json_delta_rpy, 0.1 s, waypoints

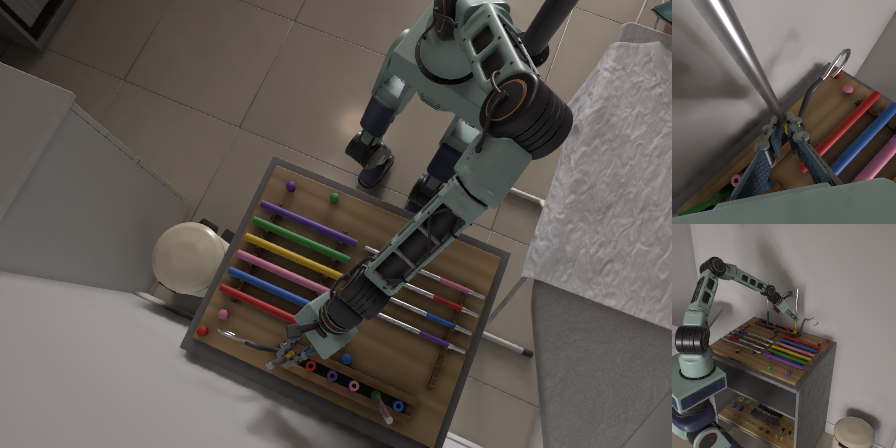R 751 107 142, 62 -18 -76, -28 -96 0, 10. Base. Camera 647 159 1100, -17 -14 -97, -60 80 -1

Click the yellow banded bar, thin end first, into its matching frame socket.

{"arm": {"position": {"x": 0.7, "y": 0.3, "z": -7.8}, "rotation": {"roll": -0.2, "pitch": -0.5, "yaw": 0.2}, "grip": 0.00}, "base": {"forward": -0.1, "left": -0.3, "turn_left": 0.0}}
